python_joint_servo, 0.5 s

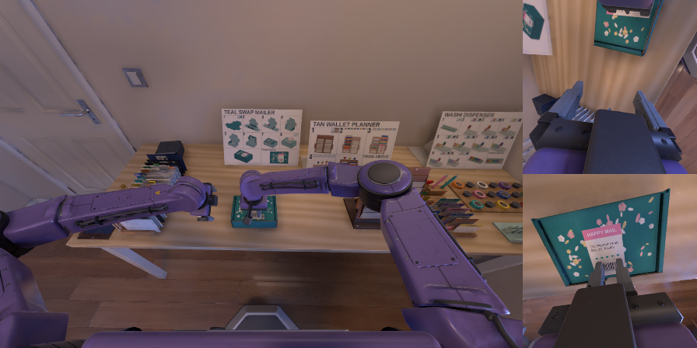R joints 93 8 65 84 -66 -77 97, 485 27 75, 7 0 -100, 1 -100 0, 24. L joints 93 60 75 127 -98 -83 8, 479 187 156, 43 -1 -90, -90 2 -43, 94. Torso joints 795. Base. Head 0 48. Camera 128 0 710, 67 0 -74, 0 -100 0
right.servo_j([1.628, 0.141, 1.139, 1.474, -1.159, -1.345, 1.701])
right.gripper.move(0.024)
left.servo_j([1.619, 1.045, 1.305, 2.224, -1.704, -1.447, 0.131])
left.gripper.move(0.094)
torso.move(0.795)
base.move(0.000, 0.000, 0.000)
head.move(0.000, 0.836)

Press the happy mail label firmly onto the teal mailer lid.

right.servo_j([1.680, 0.223, 1.173, 1.550, -1.092, -1.408, 1.694])
left.servo_j([1.618, 1.044, 1.304, 2.224, -1.706, -1.448, 0.134])
torso.move(0.796)
head.move(-0.001, 0.835)
